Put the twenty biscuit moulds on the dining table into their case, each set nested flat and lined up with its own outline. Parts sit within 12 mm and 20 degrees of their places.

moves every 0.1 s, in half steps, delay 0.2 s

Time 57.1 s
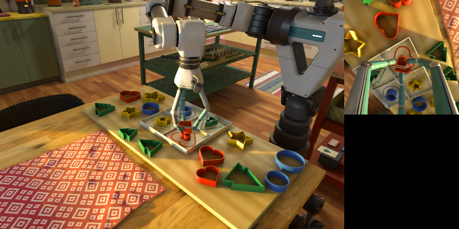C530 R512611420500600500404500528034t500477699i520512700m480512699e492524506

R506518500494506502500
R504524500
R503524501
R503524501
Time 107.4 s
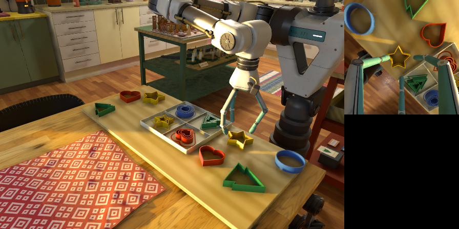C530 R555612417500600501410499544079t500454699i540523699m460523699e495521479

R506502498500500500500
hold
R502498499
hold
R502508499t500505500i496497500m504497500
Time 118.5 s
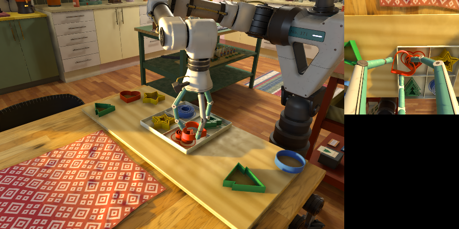C530 R517609412500600500462500592053t500468699i529517699m471516699e492524497

R484500530501396502500e498514538
R487502525501408502500e499514533
R491508519500432500500e499514524
R494510511500456500500
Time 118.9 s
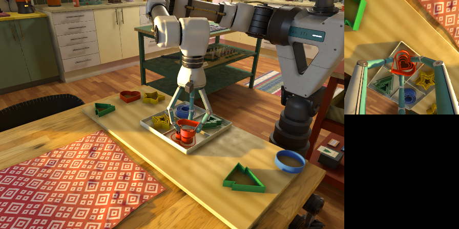C530 R514609418500600500414500551053t500468699i529517699m471516699e492526504

R499508507502478499500
hold
hold
hold
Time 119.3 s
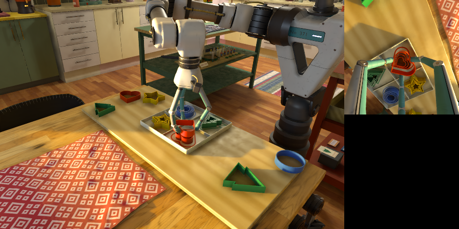C530 R512611420500600500404500527053t500468699i529517699m471516699e491527505

hold
R504508498498500501500
R506516500498502501500
R504522500
R504522500
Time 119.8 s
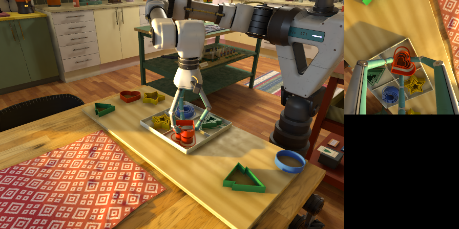C530 R512612420500600500404500527053t500468699i529517699m471516699e491528505

R502526499
R503528501
R503524501
R503516501
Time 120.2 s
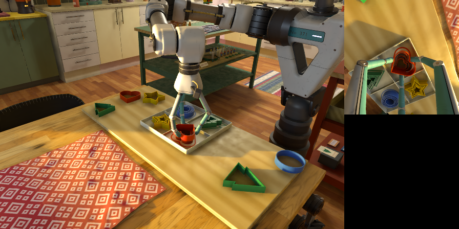C530 R512616420500600500404500528053t500468699i529517699m471516699e491530505

hold
hold
hold
hold
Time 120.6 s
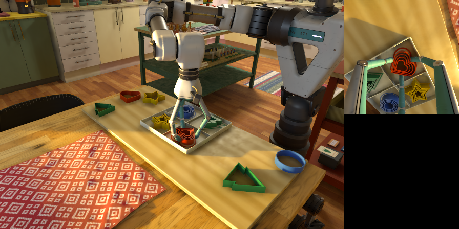C530 R512619420500600500404500528053t500468699i529517699m471516699e491531505

R504500498t500503499i496498499m504498499
Rt500501500i500500501m500500501
Rt500499500i501500500m499500500
Rt500498500i501501500m499501500
Rt500497500i502501499m498501499
R502496499t500497500i502501500m498502500
R503478501t500492500i507504500m493504500
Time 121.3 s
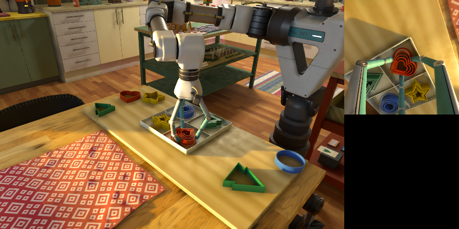C530 R512620420500600500404500528057t500465699i531518699m470517699e491531505

R501458502t500491500i508504500m492505500
R493446505
R481446512500504500500
R455458527500508500500e507488543
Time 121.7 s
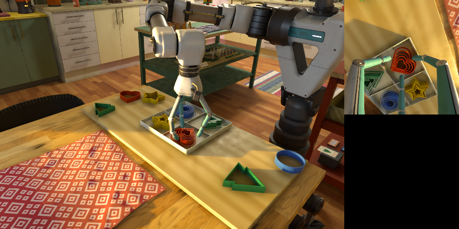C530 R512614420500600499404500527075t500456699i539522699m462522699e491529506

R428474545500512500500e509496563
R400486561500516500500e512504575
R383494573500518500500e514512581
R372496577500520500500e516512574
